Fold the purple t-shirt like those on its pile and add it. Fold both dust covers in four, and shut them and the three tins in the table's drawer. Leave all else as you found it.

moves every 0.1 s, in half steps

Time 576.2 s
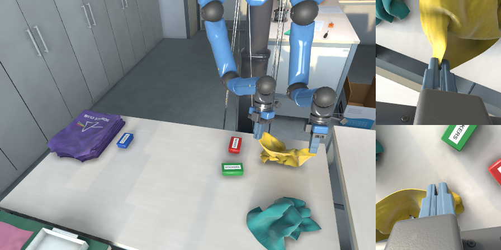C539 R559688444488595470435515574003e541665531 L610692423493596472524529593003e621675509

R505456507491480510500 L519454506489508504500
R505456507491478510500 L518454504487508505500
R504458505490478512500 L518454504486508503500
R504458505490480512500 L519454506488506502500
R504456505492482513500 L517454505489504504500
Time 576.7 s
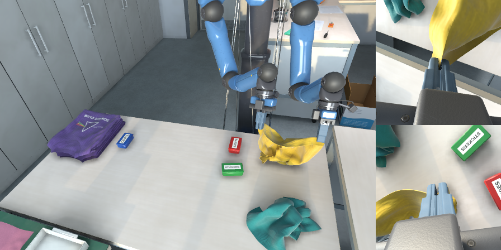C539 R560676446485590458420513558003e543666533 L615679425487592462529540587003e624675510

R502456506493482515500 L514454503487504505500
R501458504491484516500 L514456503484502504500
R501460504491484516500 L514456503485502505500
R502460506492484513500 L514456503487500505500
R500462506492484513500 L514458503487500505500
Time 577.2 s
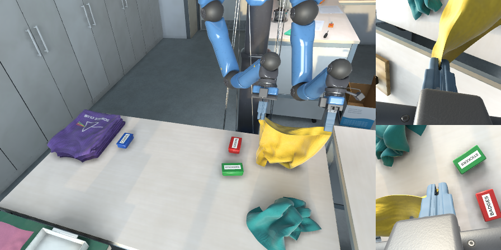C539 R560664447480583448410505543003e546666534 L619667426483585450528553580003e626675510

R499464504493486515500 L511458502487500505500
R501466504492486513500 L511458502487500505500
R503466503492486513500 L511462502487500505500
R501468504494486513500 L510464503489500504500
R501470504493488511500 L510466503489500504500
